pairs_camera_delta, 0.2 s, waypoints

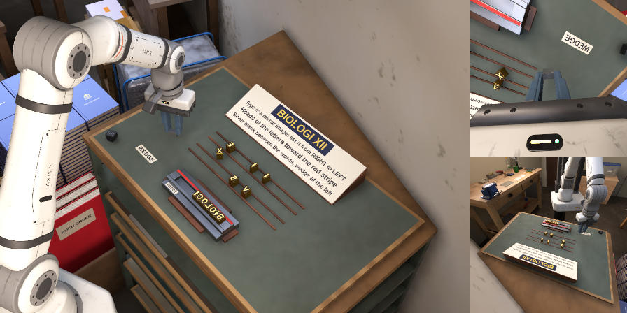R -152 -71 1401, 0 66 75, -95 -24 21, 19. Camera 1092, 0 -67 -75

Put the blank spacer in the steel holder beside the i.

position x=+21 y=+47 z=-45 rotation rx=+0.0 ry=-17.7 rz=-19.7 grip=-19
